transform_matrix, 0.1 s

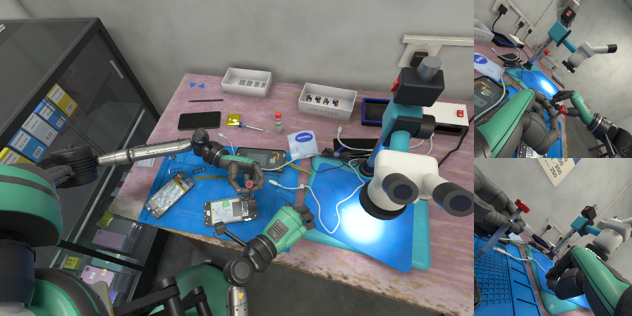R 514 85 49, 61 10 -79, 76 24 61, 0, tips 13 39 123, 21 48 125, 4 50 125, -12 51 122, -28 53 109. L 436 181 83, -24 -96 -15, -97 24 1, 0, tips 19 -37 106, 19 -53 107, 6 -46 62, -10 -43 56, -22 -42 51. Camera 362 -77 694, 13 52 -84, 88 -45 -15
right matrix: -0.250 0.756 0.605 0.514 0.966 0.239 0.100 0.085 -0.070 0.609 -0.790 0.049; gripper: 0.000; thumb: 0.013 0.039 0.123; index: 0.021 0.048 0.125; middle: 0.004 0.050 0.125; ring: -0.012 0.051 0.122; little: -0.028 0.053 0.109
left matrix: -0.027 -0.972 -0.235 0.436 -0.150 0.237 -0.960 0.181 0.988 0.010 -0.152 0.083; gripper: 0.000; thumb: 0.019 -0.037 0.106; index: 0.019 -0.053 0.107; middle: 0.006 -0.046 0.062; ring: -0.010 -0.043 0.056; little: -0.022 -0.042 0.051

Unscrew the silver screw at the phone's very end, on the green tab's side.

right matrix: -0.249 0.756 0.605 0.514 0.966 0.239 0.099 0.085 -0.070 0.609 -0.790 0.048; thumb: 0.015 0.042 0.123; index: 0.022 0.050 0.125
left matrix: -0.007 -0.994 -0.108 0.439 -0.152 0.108 -0.983 0.181 0.988 0.010 -0.152 0.081; gripper: 0.001; thumb: 0.020 -0.052 0.098; index: 0.022 -0.038 0.096; middle: 0.006 -0.045 0.063; ring: -0.011 -0.043 0.056
